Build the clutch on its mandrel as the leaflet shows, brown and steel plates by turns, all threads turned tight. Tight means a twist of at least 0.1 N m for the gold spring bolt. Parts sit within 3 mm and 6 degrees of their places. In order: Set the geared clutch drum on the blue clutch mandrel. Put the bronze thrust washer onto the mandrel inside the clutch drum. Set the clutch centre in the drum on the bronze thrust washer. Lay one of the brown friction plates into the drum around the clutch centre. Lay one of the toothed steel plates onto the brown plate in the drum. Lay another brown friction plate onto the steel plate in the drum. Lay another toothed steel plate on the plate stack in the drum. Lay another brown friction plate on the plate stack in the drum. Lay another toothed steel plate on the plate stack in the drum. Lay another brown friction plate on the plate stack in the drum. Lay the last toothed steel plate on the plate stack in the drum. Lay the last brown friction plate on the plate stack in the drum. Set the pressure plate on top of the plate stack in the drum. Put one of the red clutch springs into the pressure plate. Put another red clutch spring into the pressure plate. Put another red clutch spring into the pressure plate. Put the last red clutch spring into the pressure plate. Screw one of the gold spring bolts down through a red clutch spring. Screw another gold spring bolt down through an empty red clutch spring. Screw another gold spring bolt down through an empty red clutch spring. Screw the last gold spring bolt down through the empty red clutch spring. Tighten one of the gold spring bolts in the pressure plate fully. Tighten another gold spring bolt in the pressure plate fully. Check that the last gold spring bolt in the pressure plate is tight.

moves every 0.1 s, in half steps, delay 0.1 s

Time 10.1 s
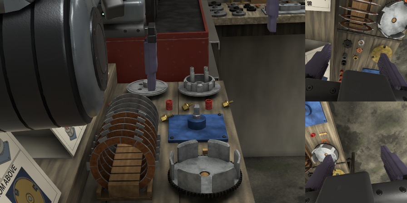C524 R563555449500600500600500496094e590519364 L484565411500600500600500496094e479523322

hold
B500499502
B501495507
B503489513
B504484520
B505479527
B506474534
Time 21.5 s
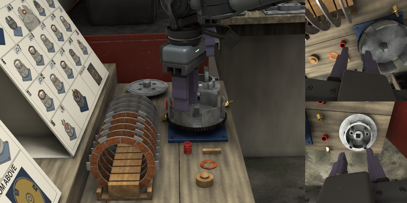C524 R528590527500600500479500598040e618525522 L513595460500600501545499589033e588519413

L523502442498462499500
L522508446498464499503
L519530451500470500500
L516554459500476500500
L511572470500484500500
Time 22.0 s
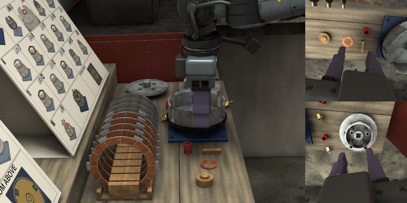C524 R528590527500600500479500598040e618525522 L519597444500600500513500599042e599523406

L508576481500492500500
L505546491500496500500
L501514496
hold
L499500502
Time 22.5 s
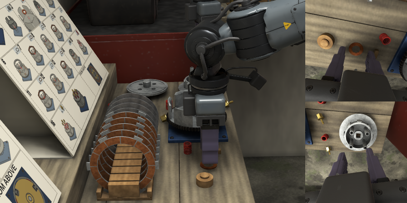C524 R528590527500600500479500598040e618525522 L521611440500600500504500600042e599523406

L499502502
L499520502
L499536502
L502526501
L502508501
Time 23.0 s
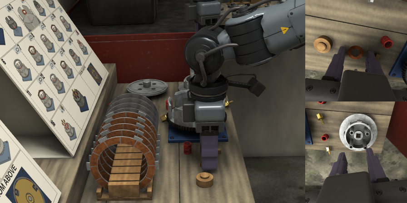C524 R528590527500600500479500598040e618525522 L521616440500600500505500600042e596522407

L500502500500500500497
hold
L500502500500500500497
hold
L500502500500500500497
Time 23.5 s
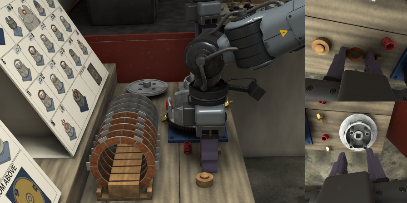C524 R528590527500600500479500598040e618525522 L521617440500600500504500600039e596522408

hold
L500502500500500500497
hold
L500502500500500500497
hold
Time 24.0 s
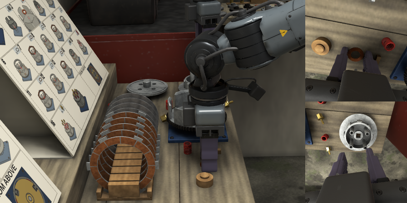C524 R528590527500600500479500598040e618525522 L521617440500600500504500600032e596522408

L500502500500500500497
hold
L500502500500500500497
L500502500500500500497e493500488
Le486498475
L501502498500500500497e483498474
Le482496476
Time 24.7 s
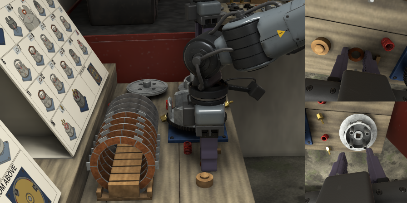C524 R528589527500600500479500598040e618525522 L521617440500600500504500600031e595522405

L500498500e481496478
L501472504e497500482
L500442513500502500500
L499426531500504500500
L496422549500504500500
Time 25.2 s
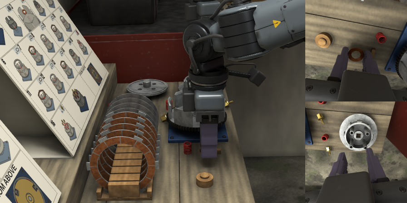C524 R528590527500600500479500598040e618525522 L521608442500600500505500600031e594522400

L496426563501506498500
L497438572501510498500
L495464588500514500500
L494496598500518500500
L494518598500516500497
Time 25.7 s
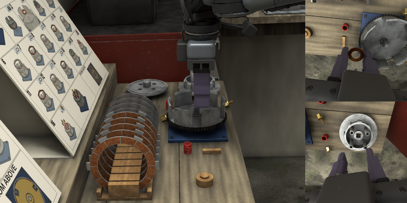C524 R528590527500600500479500598040e618525522 L520593462500600500515500599031e592521409

L495528588500510500500
L497520553500504500497
hold
L501502498
hold
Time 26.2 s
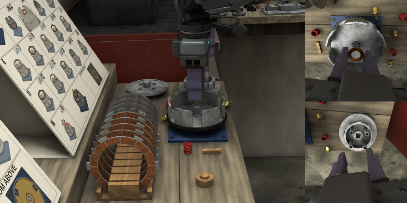C524 R528590527500600500479500598040e618525522 L519597477500600500521500598031e582515420

hold
hold
hold
L498512499
L498522499
L498524501
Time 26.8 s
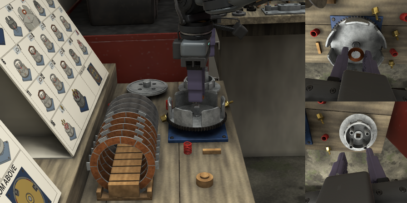C524 R528590527500600500479500598040e618525522 L519598477500600500521500598031e582515420

L500522500
L500522500e485492502
L500522500
L498522499
L499522502500502500511
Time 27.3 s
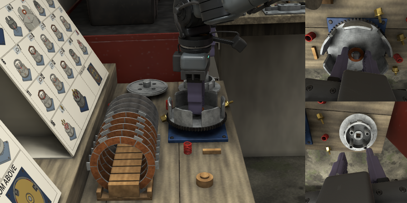C524 R529590527500600500479500598040e618525522 L519605477500600500522500598031e578513421

L500514500
hold
hold
hold
hold
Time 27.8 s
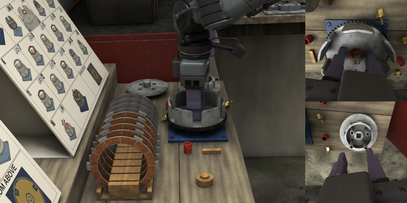C524 R528590527500600500479500598040e618525522 L518608477500600500522500597042e577512423

R495506503500482500511 L500474500502498509500
R493512504500466500521 L501446496503498518500
R493514502500462500500 L507442475501500517500
R491512503500462500532 L507450456500500515496
R488512505500462500500 L508462431497502510500
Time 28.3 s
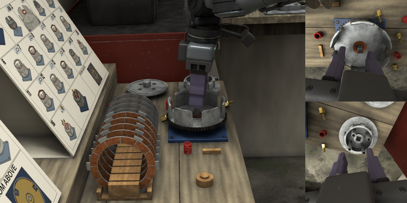C524 R527592527500600500456500590041e617525523 L519598474489599501522501598042e584518413

R491514503500464500530 L510472411
R495522503500470500500 L510484401495504496500
R495528503500476500500 L512492397495506490497
R496520501 L509492398496506486500
R500506500 L511492399498506485497
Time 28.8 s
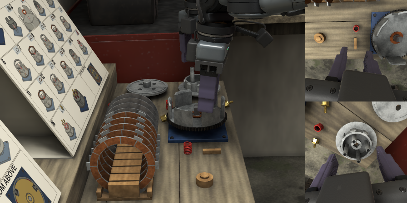C524 R525597528500600500433500574078e613524526 L522592452490599499525504597035e596523398

R500500500499500502500 L511492399502506486500
L511492407503506490500
L507494442502504494500
L501498482
hold
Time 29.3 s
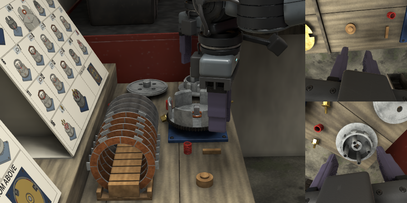C524 R525598528500600500432500574078e613524526 L524590427500600501530499595032e606524399

L500500500498500499497
hold
R502502501
R502514501 L499500502500500500497
R502528501 L500500500500500500497
